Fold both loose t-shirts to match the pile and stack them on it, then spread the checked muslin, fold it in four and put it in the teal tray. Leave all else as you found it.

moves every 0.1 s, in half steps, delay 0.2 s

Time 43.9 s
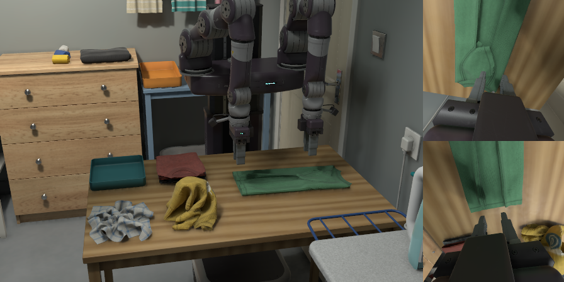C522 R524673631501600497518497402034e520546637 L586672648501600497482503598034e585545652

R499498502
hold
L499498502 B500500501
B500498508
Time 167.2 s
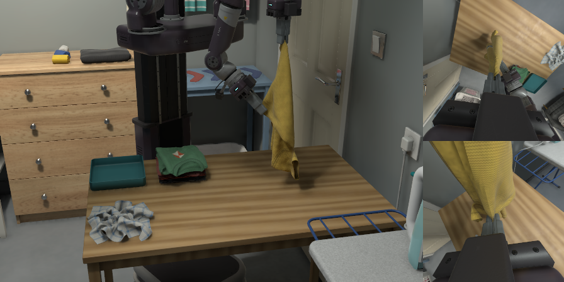C522 R544629635568570478469500405004e513520645 L555572632500600500410500457004e534479687

R477484496498496514500 L498502506500504500500
R473482495499496517500 L498502506500504500500
R471480494497494516500 L496502505500504500500
R470478493497492519500 L496502507498506499500
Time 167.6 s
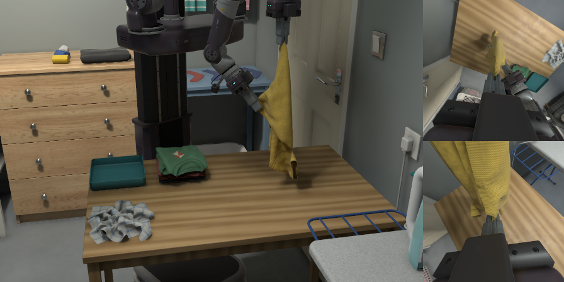C522 R540626634561576478471496404004e511514644 L555573633499600500408499460004e534479688

R470478493497492519500 L496504507498506499500
R468478494497492519500 L495504509500506500500
R468476494496490520500 L494504510500506500500
R470476493496488520500 L497504510500506500500
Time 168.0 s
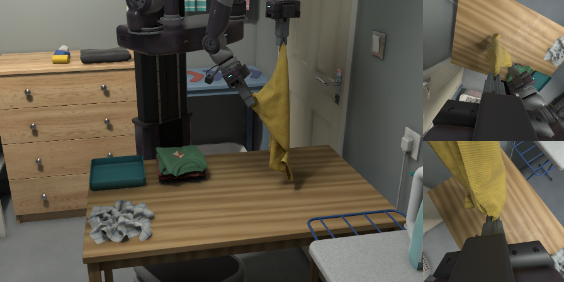C522 R533621632552583480477491403004e506504643 L555574634500600500407500464004e534479688

R471476491498486522500 L497506510501506498500
R472474490499486520500 L497506510501506498500
R471474491497486519500 L494504510500506500500
R474474491497484519500 L493504512500506500500
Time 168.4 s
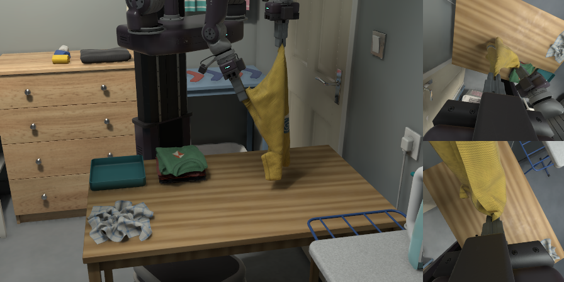C522 R527616631540590482488486402004e501495642 L554575636500600500405500468004e533479689

R475474492499482517500 L494506513500506500500
R476472491499482517500 L494508513500506500500
R478470486500480518500 L491508514500506500500
R477470484502476520500 L487506512500506500500
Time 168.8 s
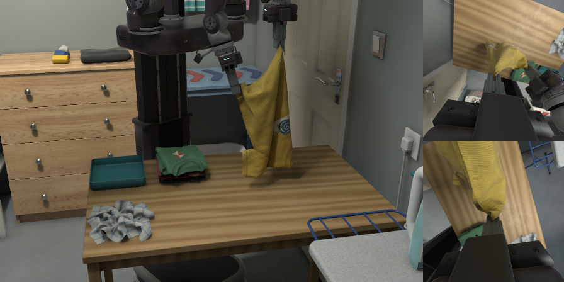C522 R521611628529595486502484401003e495488641 L553577638500600500404500473004e533478690

R477468481500474518500 L486506514500508500500
R478468479500474518500 L484508516500508500500
R478468479503472518500 L482508516500506500500
R482468477506470515500 L482508516500506500500
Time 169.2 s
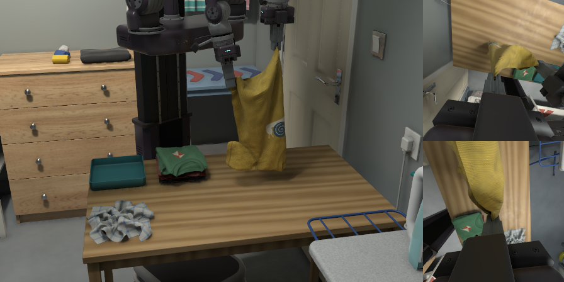C522 R516604625517598490522486403003e488481641 L551579641500600500402500478004e532478691

R484470479504470514500 L482508516500506500500
R484474479504470511500 L480508517500506500500
R485476480504468511500 L479508516500506500500
R490478481505468509500 L480508515500506500500
